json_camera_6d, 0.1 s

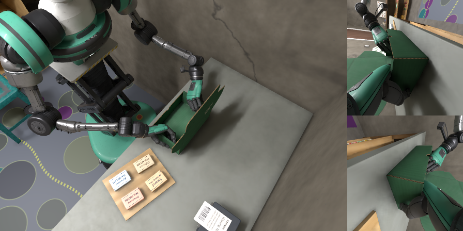R -21 128 983, 55 77 33, 61 -64 47, 3, tips 17 39 123, 20 58 124, 4 57 125, -12 57 121, -27 56 109. L 130 -38 1075, 52 72 46, 61 -69 39, 11, tips 16 -37 122, 21 -63 125, 4 -63 124, -13 -63 121, -28 -64 109. Base. Camera 1755, 1 -48 -88
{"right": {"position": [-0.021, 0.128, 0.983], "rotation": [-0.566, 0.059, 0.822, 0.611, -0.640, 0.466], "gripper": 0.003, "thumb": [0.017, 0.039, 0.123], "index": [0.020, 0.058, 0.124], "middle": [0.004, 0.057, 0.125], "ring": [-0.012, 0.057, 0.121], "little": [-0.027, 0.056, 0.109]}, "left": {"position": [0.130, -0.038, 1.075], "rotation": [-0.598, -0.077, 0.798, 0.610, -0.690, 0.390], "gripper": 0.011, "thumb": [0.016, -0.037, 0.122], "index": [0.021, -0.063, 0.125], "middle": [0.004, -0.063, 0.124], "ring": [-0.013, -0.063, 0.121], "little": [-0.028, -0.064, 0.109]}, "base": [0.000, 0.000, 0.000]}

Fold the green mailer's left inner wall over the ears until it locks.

{"right": {"position": [-0.022, 0.134, 0.992], "rotation": [-0.560, 0.074, 0.825, 0.614, -0.631, 0.473], "gripper": 0.000, "thumb": [0.019, 0.068, 0.108], "index": [0.020, 0.044, 0.119], "middle": [0.005, 0.048, 0.121], "ring": [-0.012, 0.054, 0.120], "little": [-0.027, 0.055, 0.109]}, "left": {"position": [0.132, -0.036, 1.077], "rotation": [-0.593, -0.087, 0.801, 0.612, -0.695, 0.378], "gripper": 0.000, "thumb": [0.019, -0.061, 0.112], "index": [0.021, -0.049, 0.120], "middle": [0.004, -0.057, 0.122], "ring": [-0.012, -0.060, 0.120], "little": [-0.027, -0.062, 0.110]}, "base": [0.000, 0.000, 0.000]}
